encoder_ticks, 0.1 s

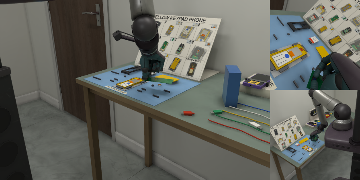R joints 36 79 -15 100 -61 -50 20, 401 -232 48, 1 8 -100, 99 12 2, 1, tips 18 34 106, 19 56 108, 7 45 64, -10 41 58, -22 41 52. Torso joints 822. Base. Camera -418 -607 366, 82 43 -37, 46 -89 -2
2458,2946,1878,3190,1360,1481,2275,1,18,34,106,19,56,108,7,45,64,-10,41,58,-22,41,52,822,0,0,2048

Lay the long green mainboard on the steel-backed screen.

2416,2936,1932,3260,1667,1515,2236,0,18,38,105,19,53,106,7,45,64,-10,41,58,-21,40,52,822,0,0,2048
